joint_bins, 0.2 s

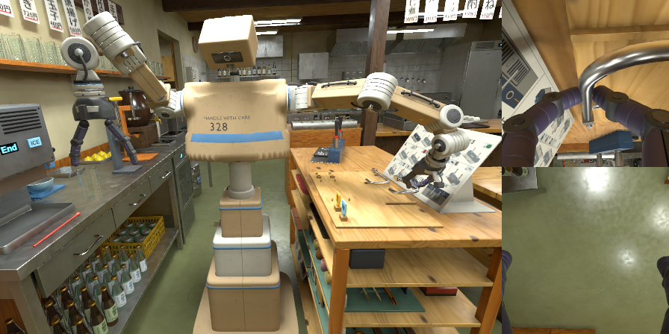R joints 129 7 -142 50 -84 57 28, 489 -282 1140, 0 0 -100, 0 100 0, 126, tips 0 -74 146, 0 74 147. L joints 100 30 121 65 49 57 -108, 187 651 930, -60 2 -80, -3 -100 0, 6, tips 0 14 145, 0 -9 146. Torso joints 529. Base. Camera 1073 100 1296, -95 -4 -30, -3 100 -4

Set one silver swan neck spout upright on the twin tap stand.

128 128 128 128 128 128 128 255 128 128 128 128 128 128 156 110 105 159 134 116 109 0 128 128 128 128 128 128 128 128 128 128
